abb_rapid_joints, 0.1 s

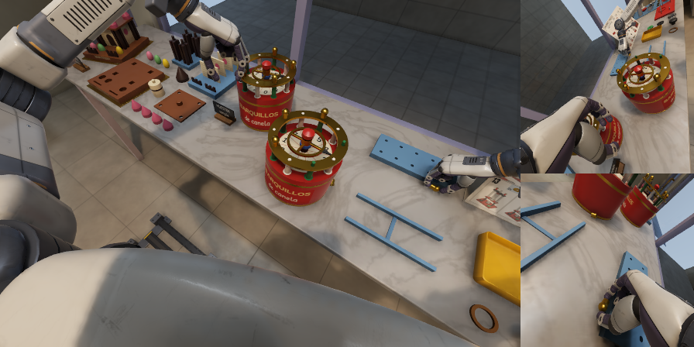R joints 80 66 -100 73 126 -58 -76, 547 -417 16, -2 -6 -100, 37 93 -7, 13, tips 15 28 124, 15 67 125, 7 43 74, -10 40 66, -22 39 60. L joints 85 55 -64 97 105 -78 -23, 547 217 272, 0 0 -100, -42 91 0, 37, tips 15 -21 124, 24 -73 126, 6 -73 125, -10 -40 66, -21 -39 59. Torso joints 635. Camera 117 19 553, 53 14 -84, 26 -97 0
T_ROB_R: MoveAbsJ [80.1,65.6,-100.2,73.0,125.9,-57.7,-76.1], vmax, fine, tool0;
T_ROB_R: g_MoveTo 12.7;
T_ROB_R: Set_thumb [15.1,27.6,124.4];
T_ROB_R: Set_index [15.3,67.2,125.3];
T_ROB_R: Set_middle [6.7,43.4,73.8];
T_ROB_R: Set_ring [-9.7,40.3,65.9];
T_ROB_R: Set_little [-21.6,39.0,59.6];
T_ROB_L: MoveAbsJ [85.0,55.5,-63.9,96.5,104.5,-78.1,-23.2], vmax, fine, tool0;
T_ROB_L: g_MoveTo 36.6;
T_ROB_L: Set_thumb [14.7,-21.0,124.3];
T_ROB_L: Set_index [23.7,-72.6,125.7];
T_ROB_L: Set_middle [6.2,-72.6,125.3];
T_ROB_L: Set_ring [-9.8,-39.9,66.3];
T_ROB_L: Set_little [-21.4,-38.7,59.3];
Set_torso [635.0];

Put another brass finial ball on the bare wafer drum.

T_ROB_R: g_MoveTo 7.0;
T_ROB_R: Set_thumb [15.1,31.6,124.4];
T_ROB_R: Set_index [15.3,62.2,125.3];
T_ROB_R: Set_middle [6.6,43.5,74.0];
T_ROB_R: Set_ring [-9.7,41.0,65.0];
T_ROB_R: Set_little [-21.4,39.0,59.6];
T_ROB_L: Set_thumb [14.8,-21.1,124.3];
T_ROB_L: Set_index [23.7,-72.4,125.7];
T_ROB_L: Set_middle [6.2,-73.1,125.3];
T_ROB_L: Set_ring [-9.9,-39.9,66.3];
T_ROB_L: Set_little [-21.2,-38.8,59.3];
